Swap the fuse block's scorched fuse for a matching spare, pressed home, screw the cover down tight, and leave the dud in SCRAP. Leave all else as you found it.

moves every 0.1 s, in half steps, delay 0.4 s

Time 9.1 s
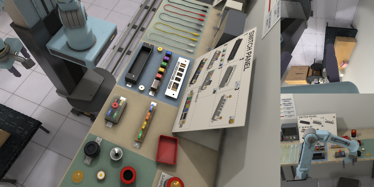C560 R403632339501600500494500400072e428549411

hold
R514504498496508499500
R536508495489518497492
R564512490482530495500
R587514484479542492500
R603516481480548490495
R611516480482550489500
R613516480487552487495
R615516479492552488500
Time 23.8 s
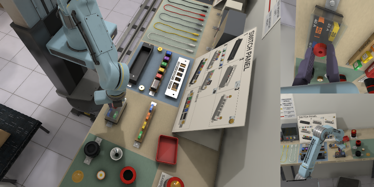C560 R487663328500600500592500539024e448565384

R487500500498394501500
R487500498499390503500
R488500495499392503500
R489500493501392502500
R491500492501394502500
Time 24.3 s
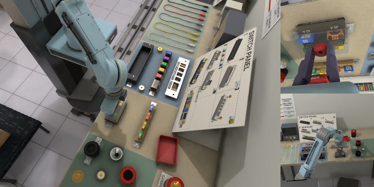C560 R485663330500600500510500599024e439565380

R491500490500396500500
R492500490500398500500
R496500489501398502500
R496500489501402502500e473520475
R499500490501416502500e476518478
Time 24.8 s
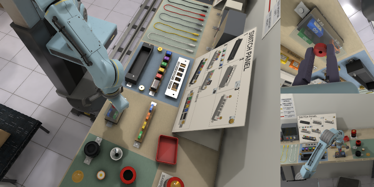C560 R482662329500600500426500567024e432567377

R499500492501436502500
R498500494500466500500
hold
hold
R500500500500500500500
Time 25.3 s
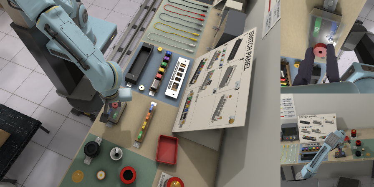C560 R481662326500600500402500481024e425571371

hold
hold
hold
R500500500500500500500
hold
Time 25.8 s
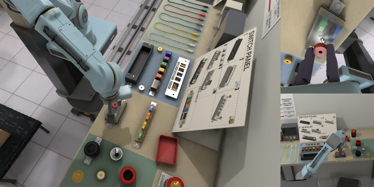C560 R481662326500600500406500466024e424572370

hold
hold
R500500500500500500510
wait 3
R500500500500502500500
R496500501500522500500
R492502502500548500500
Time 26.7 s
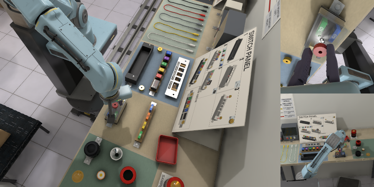C560 R481662326500600500406500465034e424572370

R492502507500574500500
R497500511499592498500
R502498514499600498500
R505500515499604498500
R508500512499604498500
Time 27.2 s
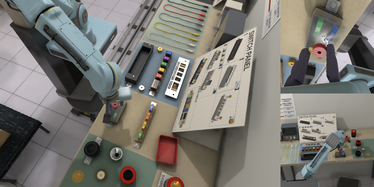C560 R481663326500600500402500482034e425571371

R511500509500602500500
R513500508500604500500e528492514
R515498506499606498500
R511498503499606498500
R515500499500608500500
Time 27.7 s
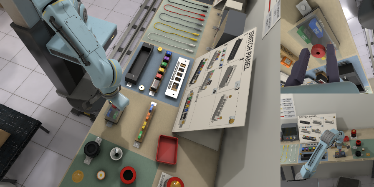C560 R481663329500600500428500569034e432566377

R516500497500608500500
R515500493499612498500
R512500492499612498500
R511500488499614498500
R508500487502614499500
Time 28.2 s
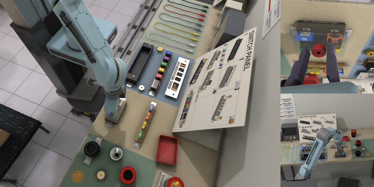C560 R485663330500600500521500598034e441564382

R503500484502614499500
R501500483500612500500
R498500486499614498500e523506505
R493500485499614498500
R489500487500614500500
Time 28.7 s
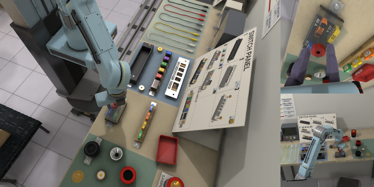C560 R488663328500600500596500527034e451565384

R491502490502612499500
R487500494501614497500
R484500495499614498500
R483500499500612500500
R484502503500614500500
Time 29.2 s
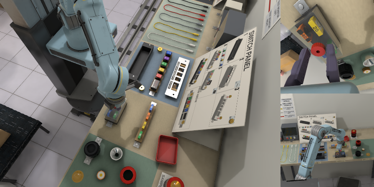C560 R487663324500600500568500427034e458566386

R485500507500614500500e524502515
R488500508499614498500
R489500510499614498500
R492502515502612499500
R498500513502594499500
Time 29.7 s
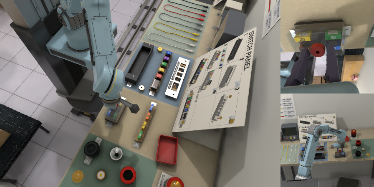C560 R482663323500600500456500410034e468568391

R501500510500572500486
R504500505500540500500
hold
R500500500
hold
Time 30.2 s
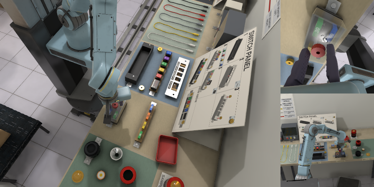C560 R480663326500600501402500480034e475569396

R497500499498500501500
R497500499498496501494
R499500496500474500500
R500500494500448500500
R501500491501420502500
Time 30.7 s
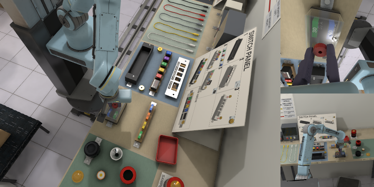C560 R481663326500600500400500498024e477570397

R503500491499396503500
R505500490498388501500
R508500491500388500500
R510500492501386502500
R511500496499386503500
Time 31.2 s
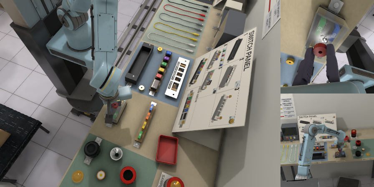C560 R481663325500600500407500462024e474569395

R512500498498384501500
R511500501500388500500
R509500503500388500500
R510498505498386501500
R507498508499386503500e468494487
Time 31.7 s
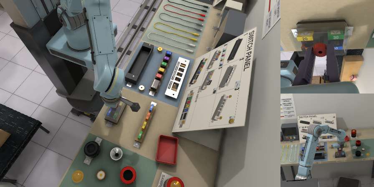C560 R484663324500600500501500400024e463567389

R505498509499388503500
R504498511500388500500
R502498512501388502500
R497500511499388503500
R495500510501388502500
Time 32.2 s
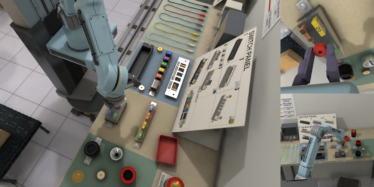C560 R487663325500600500584500446024e457566387

R492500509501386502500
R490500508499388503500
R489500506499390503500e463500489
R489500504499392503500
R488500502498394501500
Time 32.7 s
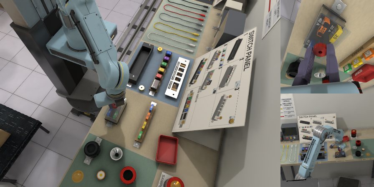C560 R487663328500600500587499549024e449564384

R487500500498394501500
R488500495501392502500
R487500494501394502500
R489500493498392501500
R491500490499396503500
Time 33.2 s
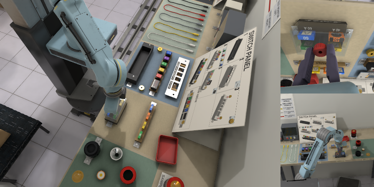C560 R484662330500600500500500600024e440565381

R492500490501398502500e469516476
R494500489501398502500e469518475
R496500489501404502500e474518477
R499500490501418502500
R499500492501440502500
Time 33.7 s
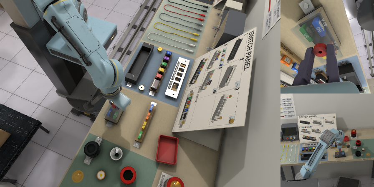C560 R482662328500600500409500542024e430568375

R498500494501468502500
hold
hold
R500500500500500500500
hold
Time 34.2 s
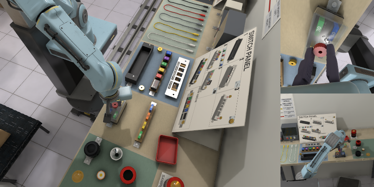C560 R481662326500600500404500472024e425571371

hold
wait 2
R500500500500502500510
R500500500500500500509
hold
R500500500
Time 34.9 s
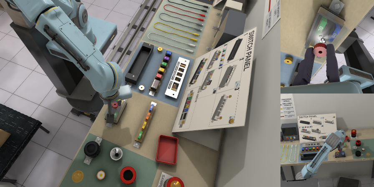C560 R481662326500600500406500467024e425571371

R496500501500516500500
R492502502500542500500
R494502506500568500500
R497500509499588498500
R502498514499600498500
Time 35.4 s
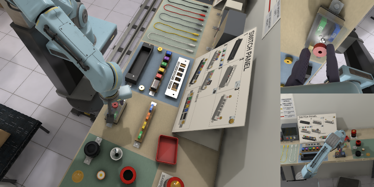C560 R481662326500600500405500469033e425571371

R504498513500604500500
R508500512500606500500
R510500511499602498500
R511500509499602498500
R514500504500604500500e528494514
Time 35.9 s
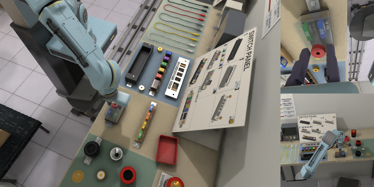C560 R480662328500600500410500544033e429568375

R516500503500606500500e529496512
R515500499499606498500
R514498498499608498500
R513500494500610500500
R514500491500612500500
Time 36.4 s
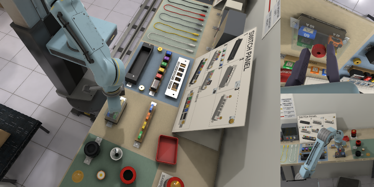C560 R484663330500600500488500599033e438565381

R511500488499612498500
R508500487499612498500
R504500486502612499500
R501500485502612499500
R497500484499612498500e522506503
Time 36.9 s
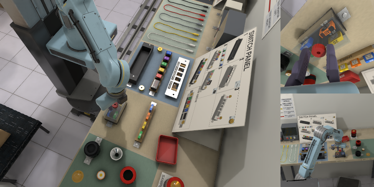C560 R487662328500600500587500549033e449564385

R495500485499616498500
R489500487502614499500
R489500491502612499500
R487500494499612498500
R485500494500612500500
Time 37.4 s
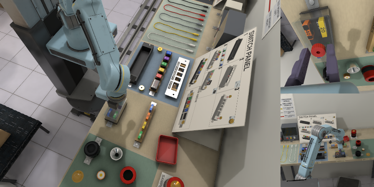C560 R488662325500600500589500455033e456566386

R485502499500612500500
R484502503499614498500
R484500507499614498500
R485500507502612499500e525504517
R489500510502612499500
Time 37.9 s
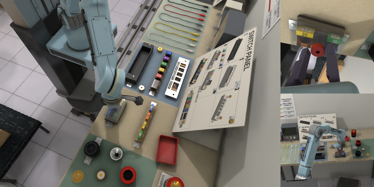C560 R484662322500600500501500400033e464567389

R492500513500612500500
R498500513500600500500
R504502511500578500487
R502502508500544500500
R503500503500516500500
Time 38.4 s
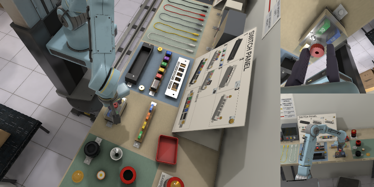C560 R480662324500600500412500452033e471568393

hold
hold
R497498497500480500500
R498498494500454500494
R499498492498424501500
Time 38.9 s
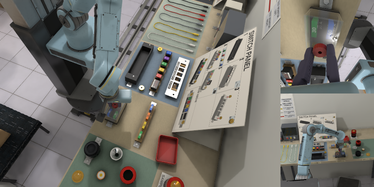C560 R481663327500600500400500500024e479571398

R503498489498398501500
R505498488500390500500
R507498489500386500500
R508498493499384503500
R511498494499386503500
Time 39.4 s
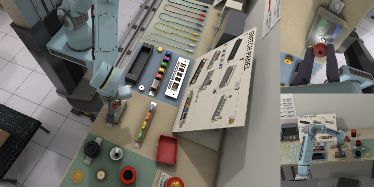C560 R481663325500600500409500458024e475569396

R512498498498386501500
R511498501500386500500
R511498503501386502500
R510498505498386501500
R509498508498388501500
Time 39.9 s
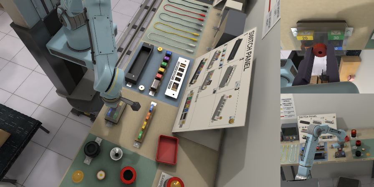C560 R484663324500600500495500400024e466567391

R506498511501386502500e465492488
R504498511501384502500
R502498512501386502500
R497498511499388503500
R495498512499386503500
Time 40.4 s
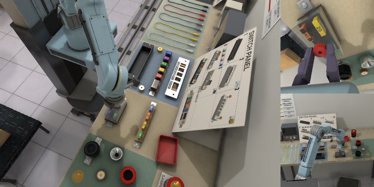C560 R487663325500600500586500449024e459566387

R493498511501386502500
R490498509501386502500
R488498508499388503500
R487498504499390503500
R486498502499392503500e462502487
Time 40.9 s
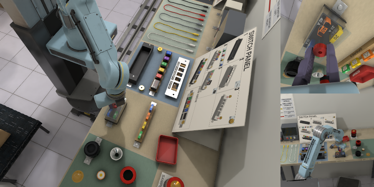C560 R487662328500600500585500553024e450564385

R485498501499392503500
R486498496499392503500
R485496494499394503500
R487496492500394500500
R489496491500396500500
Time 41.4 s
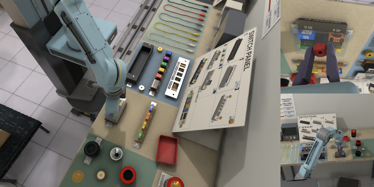C560 R484662330500600500495500600024e441564381

R490494489499398503500
R494498489499398503500
R499500490501400502500e470518474
R499500490501416502500
R499500492502434499500
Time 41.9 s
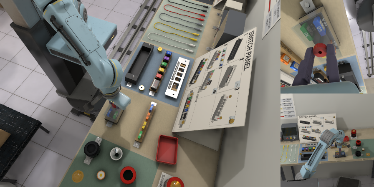C560 R481662328500600500412500548024e432566377

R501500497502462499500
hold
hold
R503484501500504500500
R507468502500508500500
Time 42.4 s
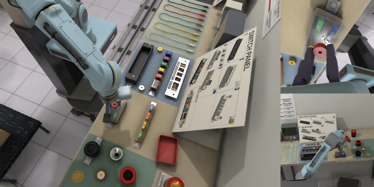C560 R481661326501600500404501472024e426570372

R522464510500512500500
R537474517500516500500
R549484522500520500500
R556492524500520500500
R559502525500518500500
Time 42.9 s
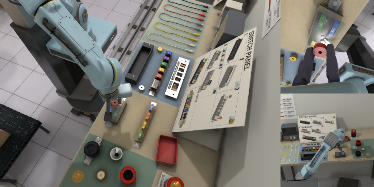C560 R483656326500600500403501475025e427568374

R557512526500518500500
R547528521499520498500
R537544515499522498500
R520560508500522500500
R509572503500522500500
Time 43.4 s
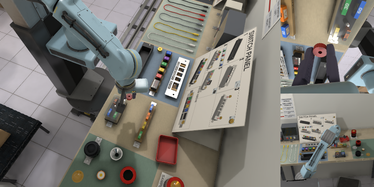C560 R497654332500600500400500492024e435568375

R502566499499518498500
R500552500499512498500
R500536500500508500500
R500524500
R501512502
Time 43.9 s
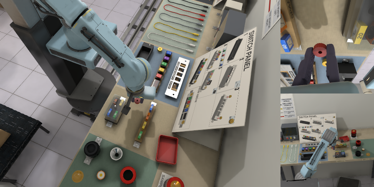C560 R503670335500600501401500512024e443573371

R500506500500500500510
R500502500500500500509
hold
hold
hold
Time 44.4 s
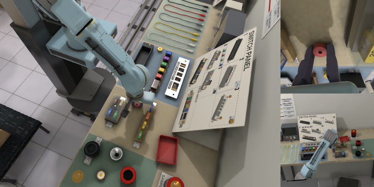C560 R503677335500600500401500517024e446577368

hold
R496488499498500501500
R492472501496500501500
R494448502484504503500e494464540
R498430501470508506500
R498428501466508507500
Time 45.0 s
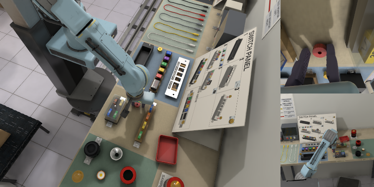C560 R503676335500600500401500517033e446576368

R493440498466508507506
R477454493465510507500
R461466490465510509511
R444486484466510511500
R432500480464510512506
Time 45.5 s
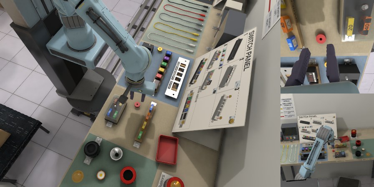C560 R501660335494597476403500523033e447564384

R424508479462510512500
R426508478464510512515
R442508483471508509500
R459504490480504509500
R479502494489502506500
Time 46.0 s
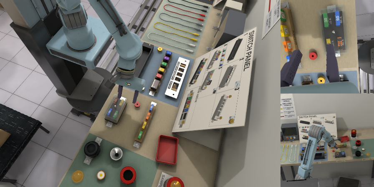C560 R487656331483584448405500532050e448558395

hold
hold
hold
R501518502
R503534501
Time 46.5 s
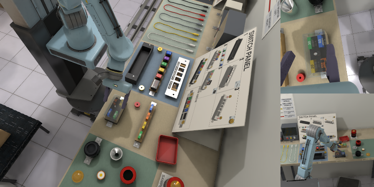C560 R476657328474571434407500537065e451558397

R502544499e515520468
R502542499
R504532499
R506520500
R504510499
hold
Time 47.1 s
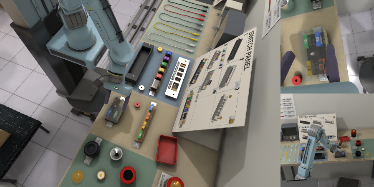C560 R476664328474571434407500537065e453561393

R500502500
R500502500500500500486
hold
hold
hold
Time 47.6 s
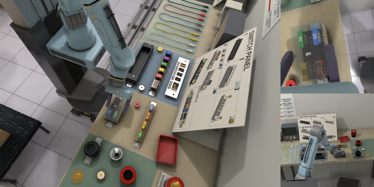C560 R477669328474571434407500537065e456563389

hold
R500500500500500500494
hold
hold
R500484500
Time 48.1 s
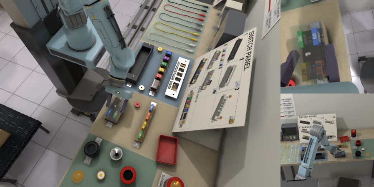C560 R477669328474571434407500537056e456564389

R500468500
R500452500
R503442497
R512440486
R524448471
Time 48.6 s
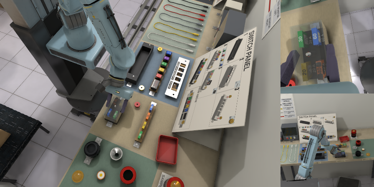C560 R477668328474571434407500537055e455563390

R535468459500502500500
R541488451
R540510449
R538526454e525534454
R527548468e525538454
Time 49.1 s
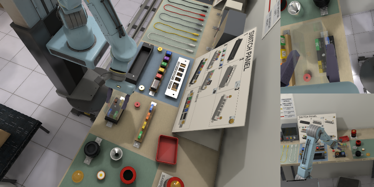C560 R480653324474571434407500537055e451558397

R513564483
R504566494
R502562499
R501546502
R501528502
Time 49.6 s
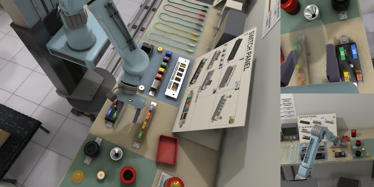C560 R490658312473571435407500538055e458566386

R500512500
R500506500500500500510
R500504500500500500508
hold
hold
